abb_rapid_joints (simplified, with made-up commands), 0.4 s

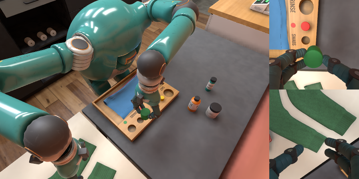R joints 107 117 -64 104 109 -97 -124, 423 -484 141, 0 -1 -100, -78 62 -1, 38, tips 0 -28 145, 12 27 146, -12 27 146. L joints 150 10 -87 60 -63 88 80, 441 -210 136, 1 -1 -100, 100 -2 1, 25, tips 0 22 145, 12 -21 147, -12 -20 146. Torso joints 294. Base. Camera 613 -461 654, -41 46 -79, 74 68 1
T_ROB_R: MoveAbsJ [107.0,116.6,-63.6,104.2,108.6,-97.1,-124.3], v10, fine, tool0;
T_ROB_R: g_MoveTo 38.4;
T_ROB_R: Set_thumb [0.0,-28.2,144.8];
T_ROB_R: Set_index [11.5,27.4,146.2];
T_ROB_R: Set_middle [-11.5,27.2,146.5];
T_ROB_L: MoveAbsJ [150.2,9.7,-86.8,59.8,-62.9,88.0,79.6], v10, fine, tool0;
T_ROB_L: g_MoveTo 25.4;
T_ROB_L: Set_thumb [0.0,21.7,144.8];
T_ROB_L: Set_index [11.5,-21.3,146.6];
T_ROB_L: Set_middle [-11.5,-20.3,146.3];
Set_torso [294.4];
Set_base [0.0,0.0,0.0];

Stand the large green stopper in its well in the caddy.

T_ROB_R: Set_thumb [0.0,-28.8,144.8];
T_ROB_R: Set_index [11.5,27.2,146.2];
T_ROB_R: Set_middle [-11.5,27.8,146.4];
T_ROB_L: MoveAbsJ [148.7,1.4,-87.8,54.8,-64.2,84.9,81.7], v200, fine, tool0;
T_ROB_L: g_MoveTo 10.9;
T_ROB_L: Set_thumb [0.0,-3.3,133.8];
T_ROB_L: Set_index [11.5,0.5,138.6];
T_ROB_L: Set_middle [-11.5,-0.5,139.3];
Set_base [-0.1,0.0,0.0];
